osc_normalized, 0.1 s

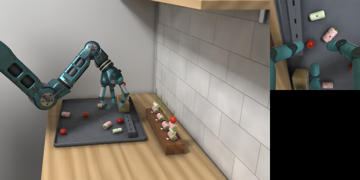R 539 124 109, 10 -4 -99, -83 55 -11, 48, tips 0 -33 152, 28 16 152, -28 16 153. Base. Camera 355 -980 587, 22 91 -35, 97 -24 1

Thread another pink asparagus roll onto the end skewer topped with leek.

[-0.064, -0.009, -0.074, -0.006, -0.004, -0.055, 0.34, 0.000, 0.000, 0.000, 0.000, 0.000, 0.000, 0.000, 0.000, 0.000, 0.000, 0.000, 0.000]
